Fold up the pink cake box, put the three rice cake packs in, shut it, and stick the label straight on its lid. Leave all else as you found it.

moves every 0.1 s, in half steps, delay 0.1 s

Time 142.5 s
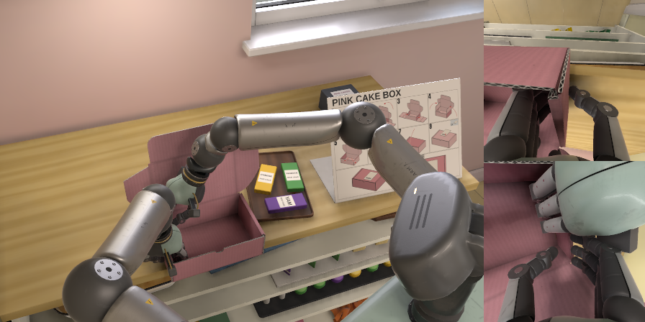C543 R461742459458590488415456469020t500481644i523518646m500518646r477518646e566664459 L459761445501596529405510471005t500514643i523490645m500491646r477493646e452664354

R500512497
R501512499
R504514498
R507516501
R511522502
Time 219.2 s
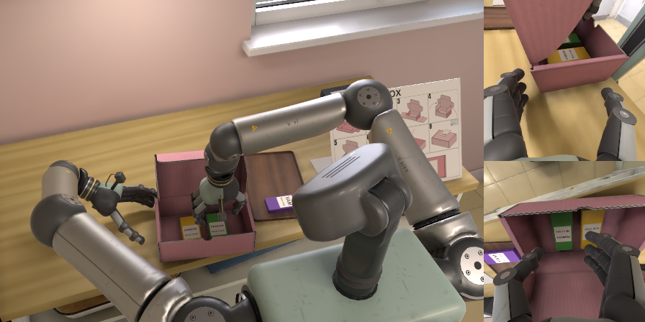C543 R491739465496598518402500482067t500456645i523542646m500541647r477541647e564646453 L442756472584553491489500401123t500571645i523430647m500430646r477431646e421681403

R548488491500504500500
R579494498499506501500e565488523
R605496502499510501500e591482524
R617496507500514503500e600472514
R617496507500516503500e602476508
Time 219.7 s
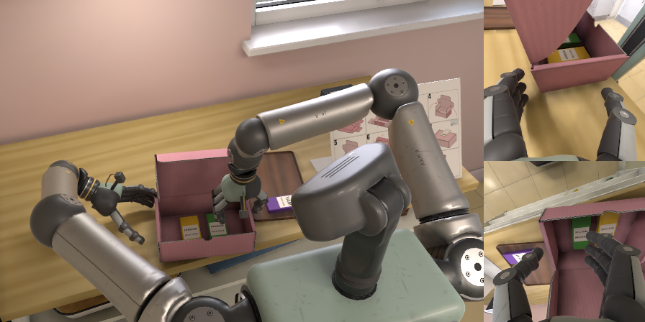C543 R507736464497598518401499487068t500456645i523542646m500542647r477542647e579642456 L442756472584553491489500401123t500571645i523430647m500430646r477431646e421681403

R600498508497518503500e588494509
R577500515496524502500e569506510
R556504533496544502500e540514512
R541508550495566503500e519520514
R531510562493578502500e502516510
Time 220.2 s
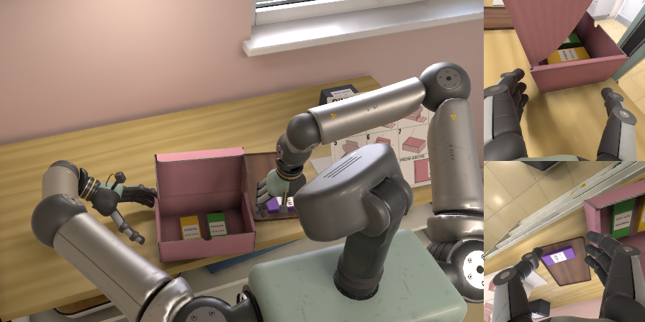C543 R531736469498598517401496512068t500456645i523542646m500542647r477542647e602640458 L443756472584553491489500401123t500571645i523430647m500430646r477431646e421681403

R522510565493580502500e489506504
R518510567495582503500e483512507
R514510566495582503500e484526515
R514512566495582503500e480534520
R511510563495576503500e480532517
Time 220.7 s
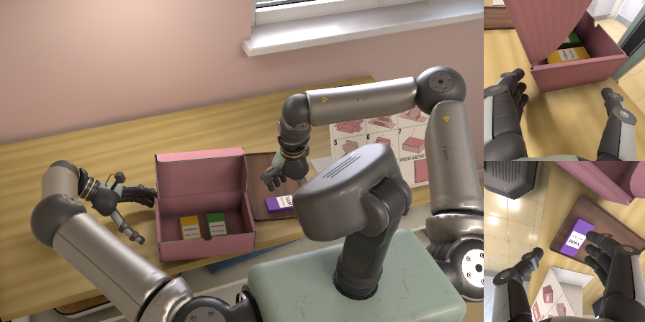C543 R537739486506599509437497578068t500456645i523542646m500542647r477542647e601644461 L442756472584553491489500401123t500571645i523430647m500430646r477431646e421681403

R510508546497554503500
R506504524499530501500
R502498507500512500500
R503498500
hold
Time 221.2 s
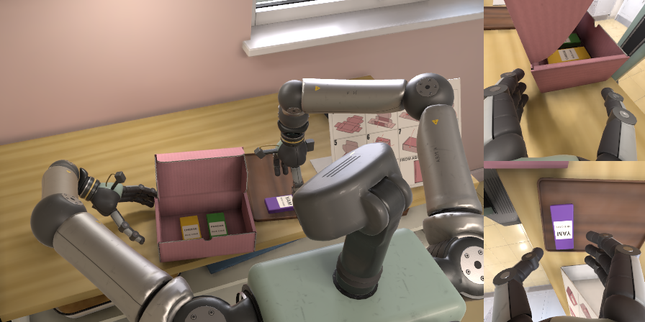C543 R538741497507600502477500597068t500456645i523542646m500542647r477542647e598649464 L442756472584553491489500401123t500571645i523430647m500430646r477431646e421681403

hold
R501510499500500503500t500502500i500498500m500499500r500499500
R499522499498500506500t500503500m500498500
R499536499498500509500t500502500m500499500
R500546500498500509500t500503500i500498500m500498500r500498500
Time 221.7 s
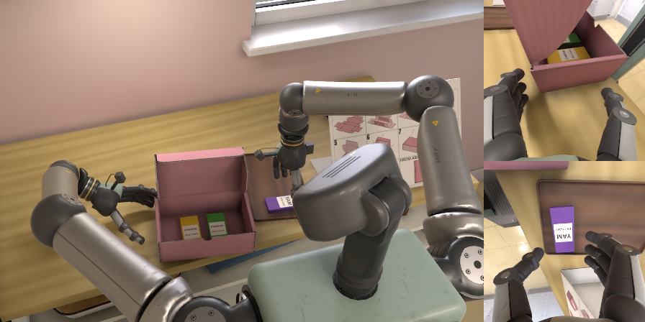C543 R538745497504600501476500597066t500458645i523541646m500541647r477541647e599651465 L442756472584553491489500401123t500571645i523430647m500430646r477431646e421681403

R501546499499498507500t500501500i500499500m500499500r500499500
R501540499499498504500
R501532499t500499500
R501528499e493514505
R501520499e495508503
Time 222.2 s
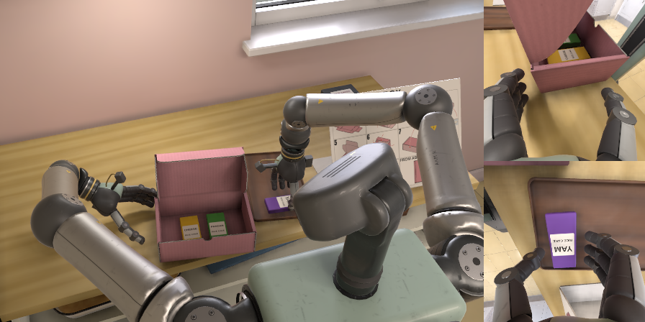C543 R537756497500600500476500597064t500459645i523540646m500540647r477540647e601659468 L442756472584553491489500401123t500571645i523430647m500430646r477431646e421681403

R501510499
hold
hold
hold
R501498501
R500498506
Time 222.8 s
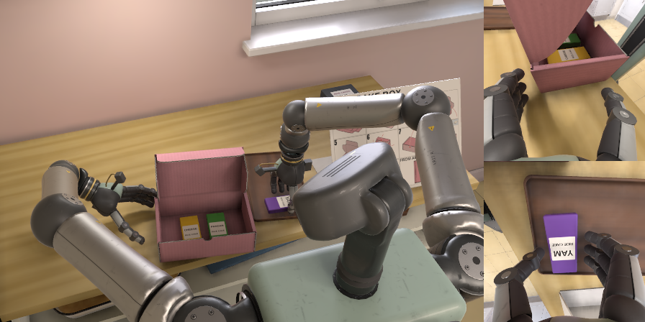C543 R537759497500600500476500597064t500458645i523540646m500540647r477540647e601660468 L442756472584553491489500401123t500571645i523430647m500430646r477431646e421681403

R499498510
R499498510
R500502506
R503504500
R503506500
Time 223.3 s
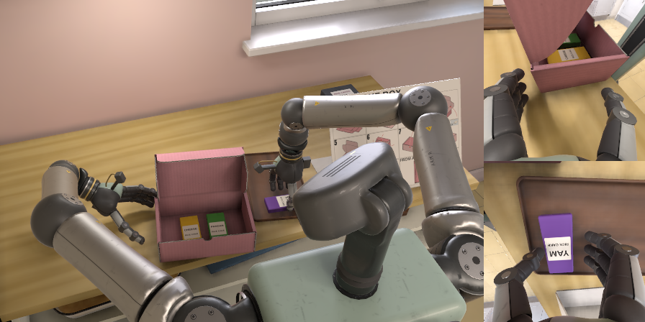C543 R537759499500600500476500597064t500458645i523540646m500540647r477540647e599660468 L442756472584553491489500401123t500571645i523430647m500430646r477431646e421681403

R501508499
R501506499
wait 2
Rt500502500i500498500m500498500r500498500
Rt500505500i500495500m500495500r500495500
Rt500509500i500491500m500491500r500492500
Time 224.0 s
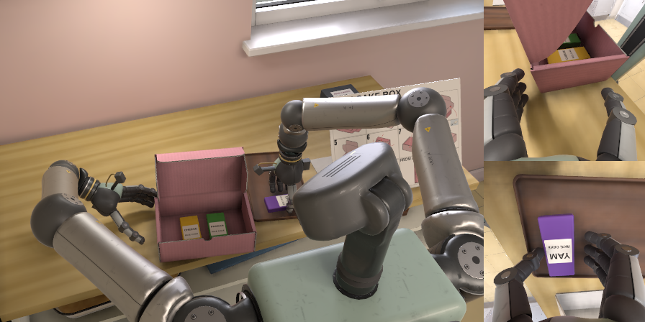C543 R537760499500600500476500597064t500458645i523540646m500540647r477540647e599661469 L442756472584553491489500401123t500571645i523430647m500430646r477431646e421681403

R504500498t500511500i500489500m500489500r500489500
Rt500512500i500488500m500488500r500488500
Rt500512500i500488500m500488500r500488500
R501498499t500501500i500500499m500499500r500499500
Rt500505498i500500499m500499498r500499498
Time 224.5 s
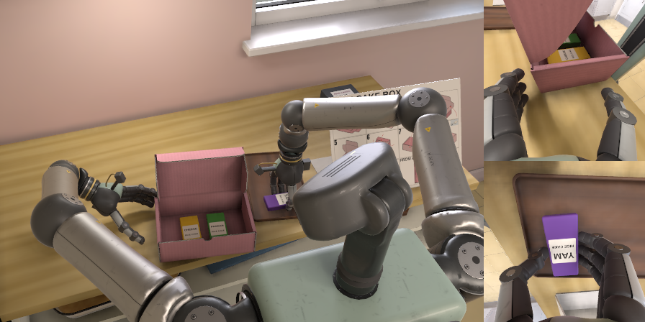C543 R537760500500600500476500597044t500467646i523528647m500528648r477529648e599661469 L442756472584553491489500401123t500571645i523430647m500430646r477431646e421681403

Rt500510497i500498499m500497498r500497498
Rt500512497i500495499m500495498r500495498
Rm500494499
Rt500511498i500494499m500493499r500494499
hold
R501500499r500494499
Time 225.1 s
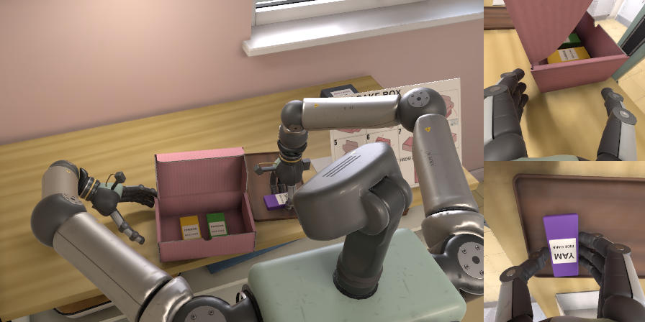C543 R537761500500600500476500597043t500468645i523529646m500529647r477529646e599661469 L442756472584553491489500401123t500571645i523430647m500430646r477431646e421681403

hold
hold
R503488497
R503476497
R504460498
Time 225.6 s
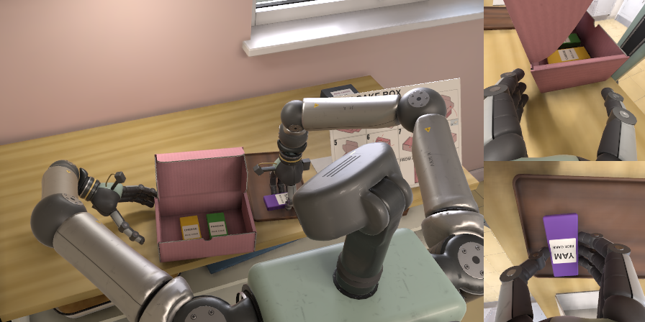C543 R537760499500600500476500597042t500468645i523529646m500528647r477529646e599661469 L442756472584553491489500401123t500571645i523430647m500430646r477431646e421681403

R503450497
R501448496e499472489
R502450486500492500500e501468487
R501448445504468498500e510460482
R500448404505444497500e518452476
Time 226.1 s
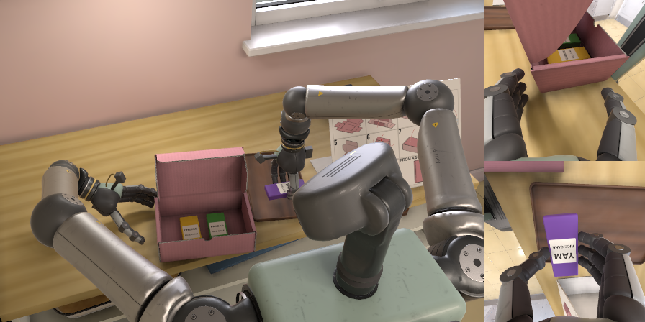C543 R537748498500600500473500596042t500468645i523529646m500528647r477529646e601654466 L442756472584553491489500401123t500571645i523430647m500430646r477431646e421681403

R499454384507428495500e513450474
R493462384508420494500
R481472403508418494500
R469480427508418494500
R448488454508420494500e445474481
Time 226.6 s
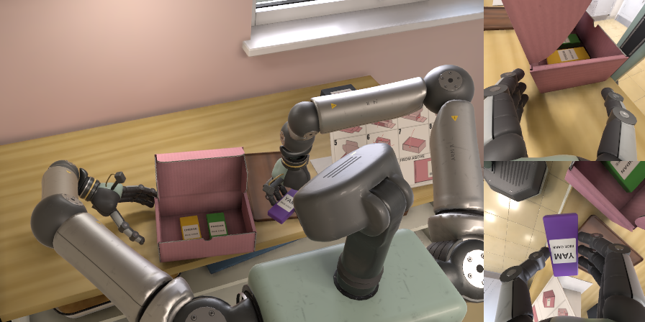C543 R534737471501600509419496559042t500468645i523529646m500528647r477529646e603641459 L442756472584553491489500401123t500571645i523430647m500430646r477431646e421681403

R427494470508420494500e426478478
R409496476508424494500e415486478
R402494478507436495500e411494477
R404496482504458498500e414502477
R409498489503480500500
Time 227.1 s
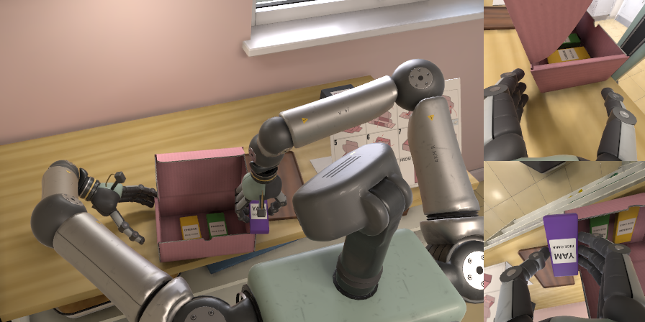C543 R513735463498599516400499492042t500468645i523529646m500528647r477529646e584636453 L442756472584553491489500401123t500571645i523430647m500430646r477431646e421681403

R411500501
R407502511501498501500
R417504515
R434502514
R465500509
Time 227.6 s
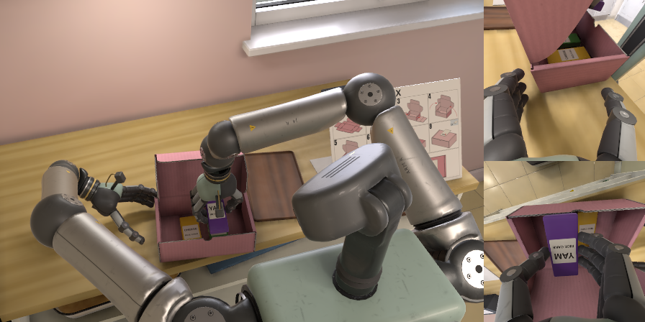C543 R487736464497598517402500482042t500468645i523529646m500528647r477529646e561641446 L442756472584553491489500401123t500571645i523430647m500430646r477431646e421681403

R489498504
hold
R503498500
hold
hold
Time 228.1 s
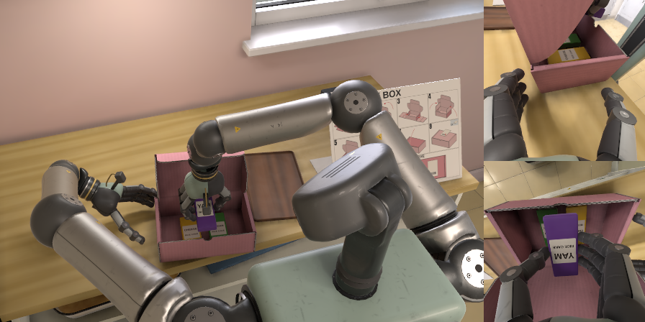C543 R482736465497598517402500482042t500468645i523529646m500528647r477529646e556642445 L443756472584553491489500401123t500571645i523430647m500430646r477431646e421681403

R501506511
R500516521e489512501
R498528520
R499538513
R502548507
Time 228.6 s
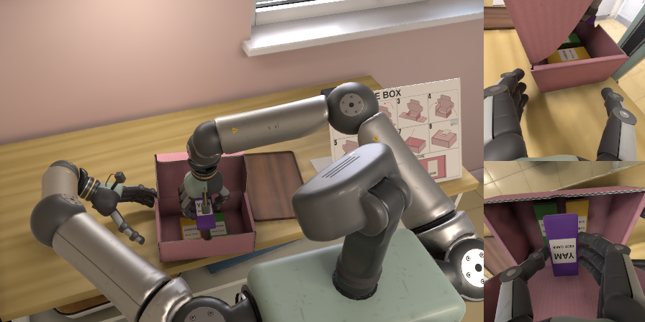C543 R481740469497598517402500482042t500468645i523529646m500528647r477529646e555645445 L442756472584553491489500401123t500571645i523430647m500430646r477431646e421681403

R503552503
R503546500
R503534497
R504524498
R504518498
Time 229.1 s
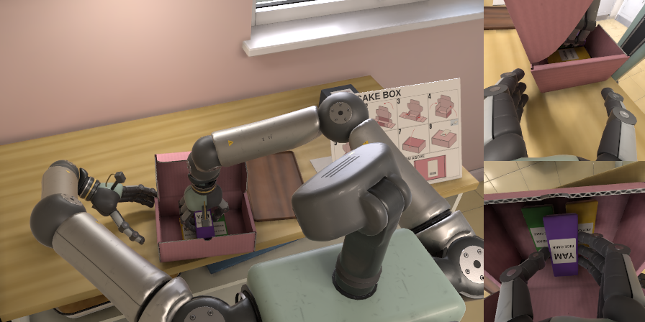C543 R481753470497598517402500482042t500468645i523529646m500528647r477529646e553652448 L442756472584553491489500401123t500571645i523430647m500430646r477431646e421681403

R503508500
R501504499
R503502497
hold
hold
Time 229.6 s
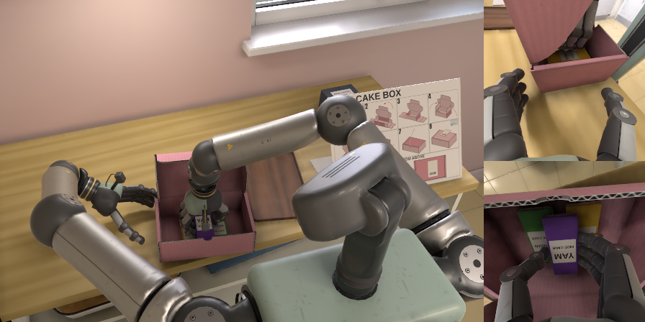C543 R481755470497599517402500482042t500468645i523528646m500528647r477529647e552654449 L442756472584553491489500401123t500571645i523430647m500430646r477431646e421681403

R503496497t500508498i500496499m500496499r500496499
R503494497t500503500i500499500m500499500r500499500
R503494500t500499500i500501500m500501500r500501500
R503494500
R503490497t500499500i500501500m500501500r500501500
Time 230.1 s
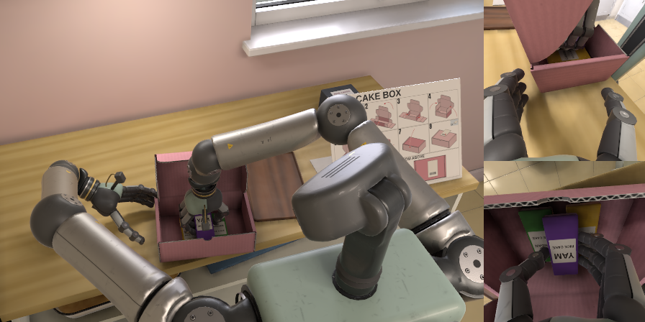C543 R481755470497599517402500482045t500467645i523529646m500530647r477530647e552654449 L442756472584553491489500401123t500571645i523430647m500430646r477431646e421681403

R502484494i500501500m500501500r500501500
R505472491t500498500i500503500m500503500r500503500e501482490
R508462485t500495500i500506500m500506500r500506500
R507454480t500494500
R507448477t500497500
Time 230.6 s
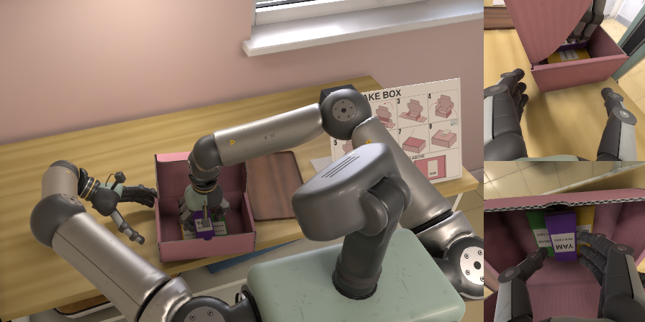C543 R482748468497598517402500482052t500464645i523534646m500534647r477534647e554649447 L442756472584553491489500401123t500571645i523430647m500430646r477431646e421681403

R507444474
R510444471
R518440465502506507500
R527434460504516514500e550458501
R540428455506528521500e565454504
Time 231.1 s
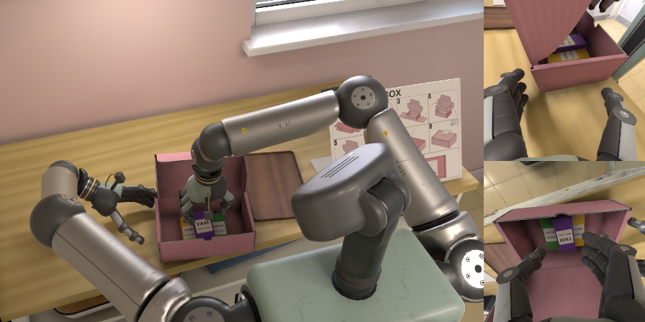C543 R484733460494598519401496486057t500461645i523536646m500536647r477536647e559640445 L442756472584553491489500401123t500571645i523430647m500430646r477431646e421681403

R547422453506536527500e574458507
R540420461504540525500e565466502
R530418473499544523500e549470493
R511410491491548519500e533470484
R493402507485552516500e518462468
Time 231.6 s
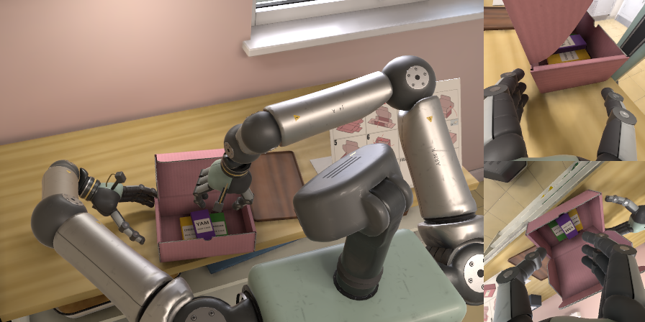C543 R493711451480594527406474521057t500461645i523536646m500536647r477536647e577629445 L443756472584553491489500401123t500571645i523430647m500430646r477431646e421681403

R483404519481554515500e502470467
R476414527480552517500e490486478
R471444539480546514500
R465474555481540510500
R451498582482536505500
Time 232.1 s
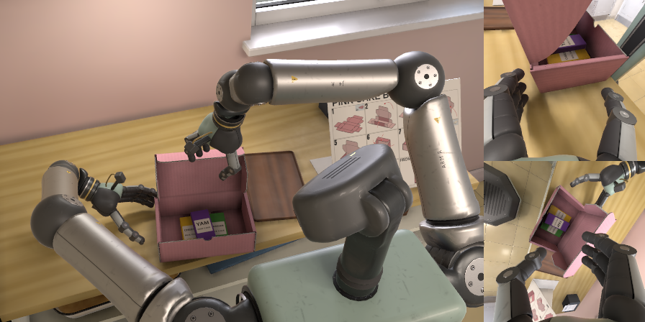C543 R487690458479596519431471566057t500461645i523536646m500536647r477536647e578623439 L442756472584553491489500401123t500571645i523430647m500430646r477431646e421681403

R441514603482534503500e401536482
R445516601483526501500e393540467
R462506573490516502500
R484498534
hold
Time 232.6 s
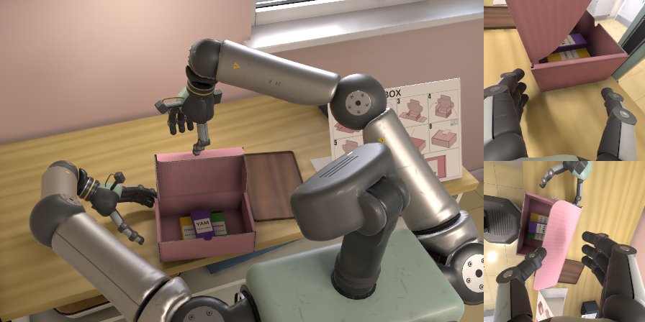C543 R473693481481598509450483585057t500461645i523536646m500536647r477536647e555633434 L442756472584553491489500401123t500571645i523430647m500430646r477431646e421681403

hold
hold
hold
hold
hold
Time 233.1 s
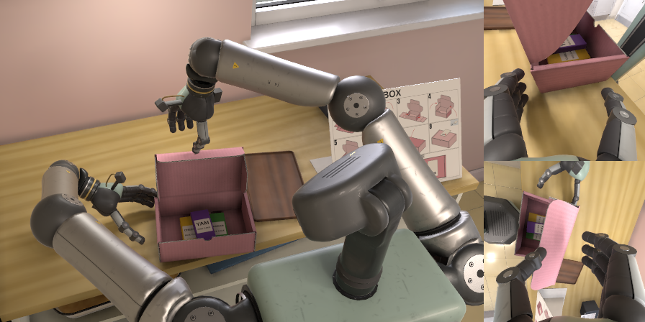C543 R473693481480598510450482585057t500461645i523536646m500536647r477536647e554634434 L442756472584553491489500401123t500571645i523430647m500430646r477431646e421681403

R505500497
hold
R504500498
hold
hold
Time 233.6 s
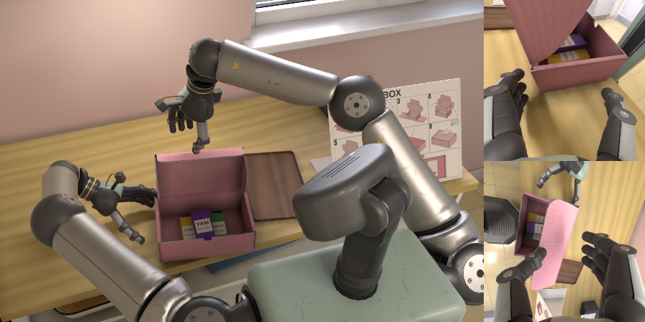C543 R473693481480598510450482584057t500461645i523536646m500536647r477536647e554634434 L442756472584553491489500401123t500571645i523430647m500430646r477431646e421681403

R500510503498502506500 L512498495
R496520507494502510500 L522498493
R495528512491504513500 L531498492500502500500
R493534507492504512500 L534498492
R500534494493502507500 L524498494
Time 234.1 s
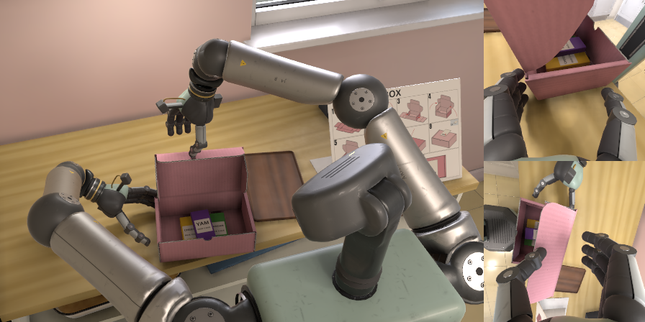C543 R471698483473596505453482586057t500462645i523536646m500536647r477536647e557636440 L447756471584553490489500401123t500571645i523430647m500430646r477431646e421679402

R506532478496500502500 L512498495
R508530467497500500500t500501500
R509532460496500499500
R510534461494500498500
R508538467496500496500
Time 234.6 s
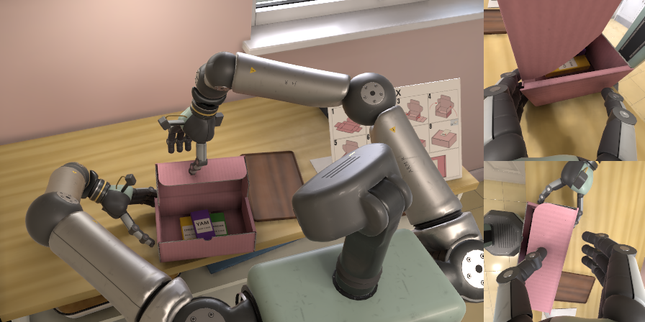C543 R472707476473596501453486587056t500462645i523536646m500536647r477536647e563640447 L449756470584553490489500401123t500571645i523430647m500430646r477431646e420678401

R507540471494500495500
R507544474494500492500e487516502 L504498498
R507546477495500493500t500499500
R507540480497500495500
R506538481501500496500
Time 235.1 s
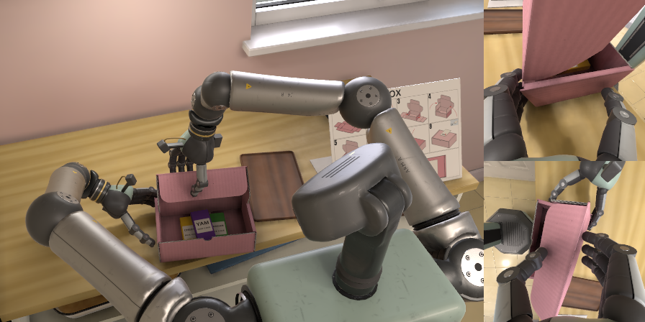C543 R473719469478598496453493588056t500463645i523536646m500536647r477536647e562643449 L449756470584553490489500401123t500571645i523430647m500430646r477431646e420678401

R505538483505502497500
R506538484507500498500t500499500
R505536486508500499500
R505534488508500499500
R504530490508500499500e494524510
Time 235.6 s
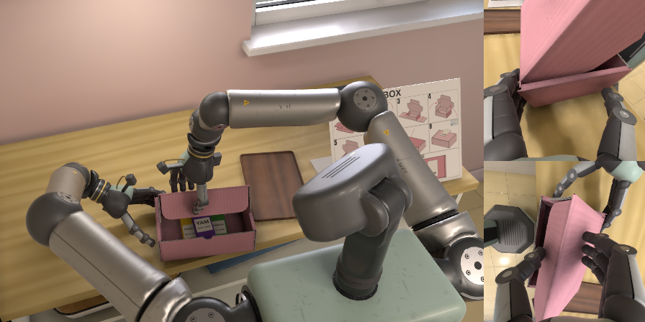C543 R474728465481598501453490588058t500460645i523536646m500536647r477536647e561647451 L449756470584553490489500401123t500571645i523430646m500430646r477431646e420678401

R504522493507500498500t500502500e493522507
R504516496504500498500t500504500i500499501m500498500r500498500
Rt500507499i500497500m500497499r500497499 Li500501500
hold
R503504503m500498500 Li500502500
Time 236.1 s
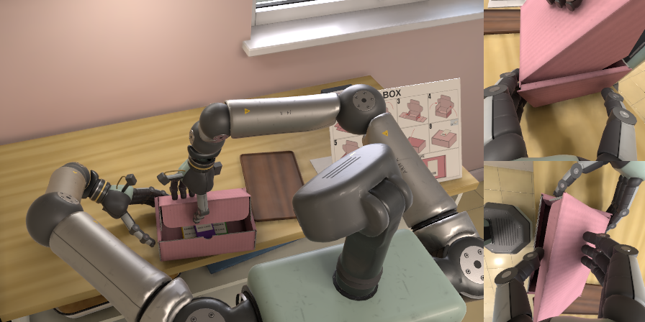C543 R474732464481598506453486587059t500459645i523537646m500535646r477534646e561650453 L449756470584553490489500401123t500571645i523430646m500430646r477431646e420678401

Ri500496501r500499500 Li500502501
hold
R503504500500500497500
R505508497506498500500 Li500503501
R507512493513496501500
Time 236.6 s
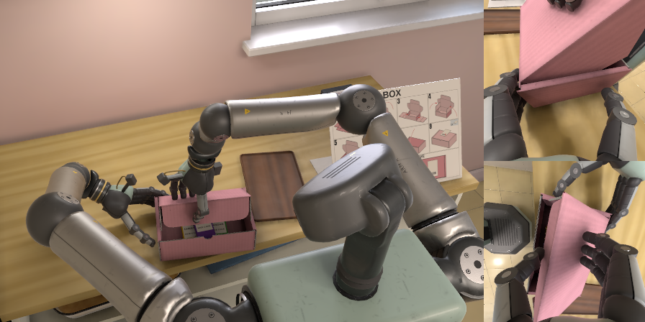C543 R474732464480598507453484587058t500459645i523537646m500535647r477533646e562650453 L449756470584553490489500401123t500571645i523430646m500430646r477431646e420678401

R506514490516496500500
R505516486516498500500e490512502
R505518486514498499500e485524505
R506518487510498495500e479530503
R505516488507500493500e476526497
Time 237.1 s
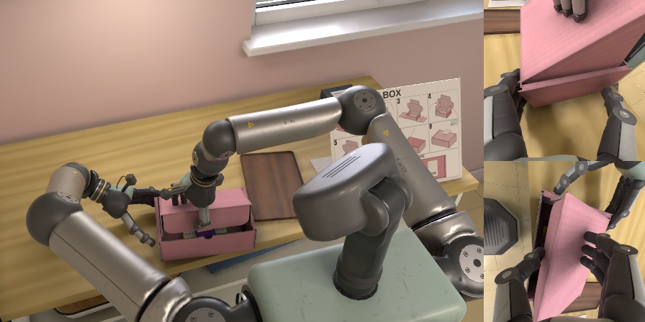C543 R475736461478595520452471583058t500460645i523538646m500536647r477533646e562652454 L449756470584553490489500401123t500571645i523431647m500430646r477431646e420678401

R504514490505500491500e474524496
R502508494e480514496 Li500502501
R504508496
hold
hold
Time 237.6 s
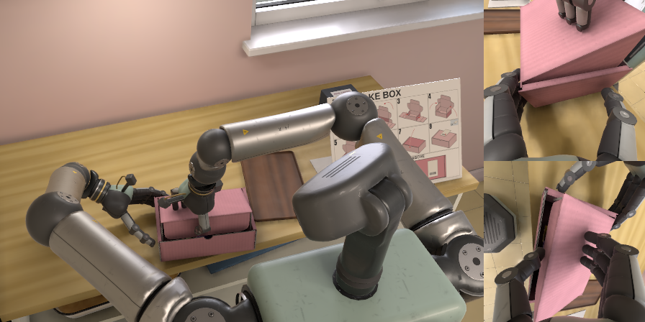C543 R475738460481595524452469582059t500460645i523539646m500537647r477533646e559656455 L449756470584553490489500401123t500571645i523431647m500430646r477431646e420678401

R501502499
hold
R503502497i500494500
R504502493495500490500t500502500i500498500m500500499r500503500 Li500502500
R506504487491500486500t500494500i500505500m500507500r500511500e473494479
R509504481488500487500t500490500i500509500m500511500r500515500e478490480
R509504481488500489500t500490500i500507500m500511500r500513500e485496487 Li500501500
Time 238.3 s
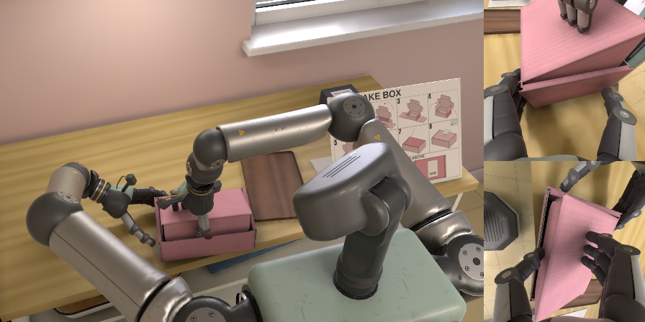C543 R475739459485596522451474583064t500458645i523543646m500540647r477537646e557655453 L449756470584553490489500401123t500571645i523431647m500430646r477431646e420678401

R509504484487500494500i500506500m500507500e491502495
R508506488487500497500t500496500
R505508494487500497500 Li500499500
R504508498487500497500i500498501m500499500
R501510501486500495500m500498500
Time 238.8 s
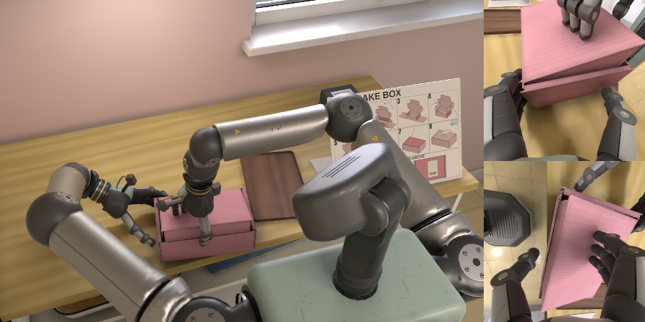C543 R477740455490599511451486586085t500449645i523553646m500551647r477549646e556655452 L449756470584553490489500401123t500571645i523432647m500430646r477431646e420678401

R503512503486500495500i500498500
R503512503487500497500i500498500
R503510503489500498500
R504506501490500499500
R503504500493500499500
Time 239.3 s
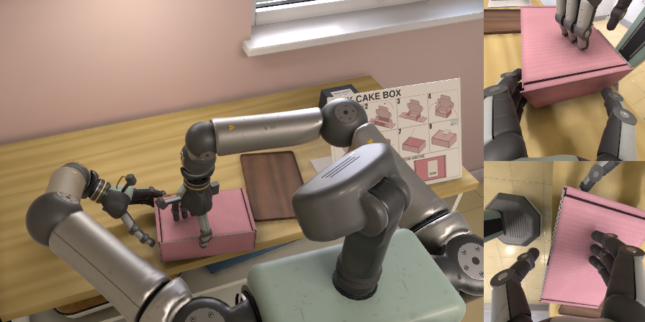C543 R477743455493600499450498587083t500449645i523550647m500550647r477549646e554659453 L449756470584553490489500401123t500571645i523431647m500430646r477431646e420678401

Rr500501501
hold
hold
R504492498 L497496503500498500500t500496500i500504500m500504500r500504500
R504478498r500502501e498482490 L493494505t500493500i500507500m500507500r500507500
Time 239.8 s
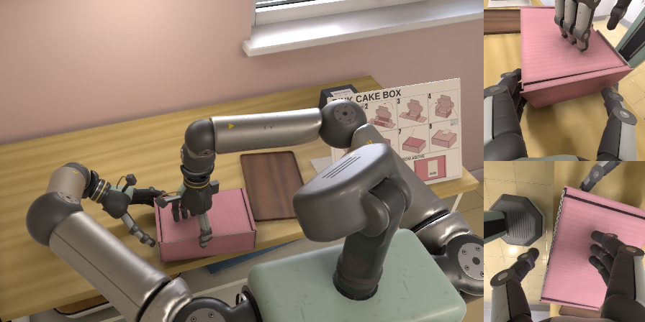C543 R477743455494600497450500587083t500449645i523550647m500550647r477549646e554659453 L449756470584553490489500401123t500571645i523431647m500430646r477431646e421678401

R504462501r500500501e500466484 L489490506500496500500t500490500i500510500m500510500r500510500
R508456499501498501500r500499500e505464486 L486486509501494501500t500490500i500510500m500511500r500511500
R523458504509494502500 L484476512t500492500i500511500m500511500r500511500
R542466510514492502500 L482464514t500494500i500511500m500511500r500511500
R557472513516488503500 L481446518t500494500i500512500m500511500r500512500
